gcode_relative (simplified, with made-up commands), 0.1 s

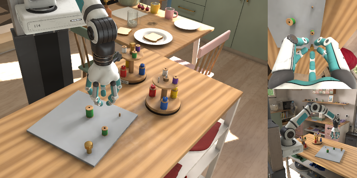R 705 44 183, 0 0 -100, 94 -33 0, 34, tips 0 -30 146, 21 -7 145, 13 18 145, -14 19 145, -22 -7 145. Base. Camera 1370 -234 754, -69 41 -59, 48 88 5

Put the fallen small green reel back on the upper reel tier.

G91 G1 X-0.8 Y-0.1 Z-23.6 A0.0 B0.0 C0.0 S37.3
M100 (thumb) 0.0 2.2 -0.3
